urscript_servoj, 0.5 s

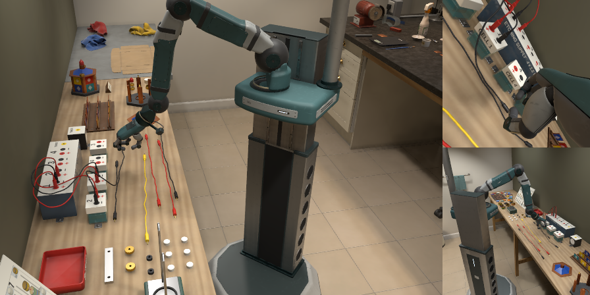R joints 57 55 115 -32 -23, 344 -438 91, -13 -22 -97, 78 -63 4, 10, tips 17 29 106, 18 65 108, 6 43 74. Torso joints 828. Base. Camera 1353 645 947, -72 -47 -50, -55 83 1
servoj([0.9965, 0.9637, 2.0130, -0.5617, -0.3961])
rq_move(229)
set_thumb([0.017, 0.029, 0.106])
set_index([0.018, 0.065, 0.108])
set_middle([0.006, 0.043, 0.074])
set_torso([0.828])
set_base([0.000, 0.000, 0.0000])

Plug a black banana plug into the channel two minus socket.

servoj([1.1307, 1.1544, 1.7588, -0.4290, -0.2271])
set_middle([0.006, 0.044, 0.074])
set_base([0.000, 0.000, -0.0003])
